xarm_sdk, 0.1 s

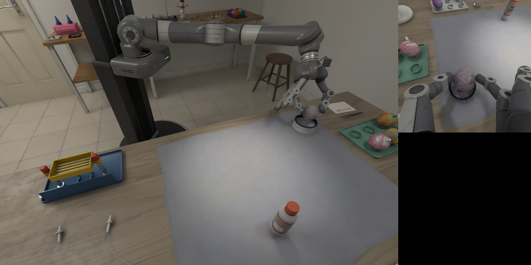R 882 -105 852, 24 -66 -71, -94 -34 0, 50, tips 0 -38 176, 30 117 163, 0 35 178, -30 117 163. Base. Camera 689 -788 1273, -27 68 -68, 94 34 -3
arm.set_servo_cartesian([882.2, -105.3, 851.7, -179.9, -44.9, -70.1])
arm.set_gripper_position(277)
arm.move_thumb(0.0, -38.1, 175.8)
arm.move_index(30.3, 117.4, 163.4)
arm.move_middle(0.0, 34.8, 178.2)
arm.move_ring(-30.3, 117.4, 163.4)
base.move(0.0, 0.0, 0.0)

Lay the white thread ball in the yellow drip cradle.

arm.set_servo_cartesian([875.4, -110.9, 853.5, -180.0, -44.9, -70.1])
arm.set_gripper_position(262)
arm.move_thumb(0.0, -37.1, 175.1)
arm.move_index(30.3, 121.4, 159.4)
arm.move_middle(0.0, 33.7, 178.0)
arm.move_ring(-30.3, 121.4, 159.4)
